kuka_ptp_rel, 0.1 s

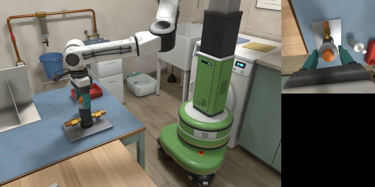R joints -55 72 92 77 -73 -84 153, 852 118 933, 0 0 -100, 7 -100 0, 66. Torso joints 515. Camera 1068 933 1415, -46 -75 -48, -85 53 -1

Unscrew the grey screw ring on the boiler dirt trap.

PTP_REL {A1 -0.06, A2 -0.13, A3 -0.12, A4 0.06, A5 0.17, A6 -0.12, A7 -1.44}
GRIP(26.0)
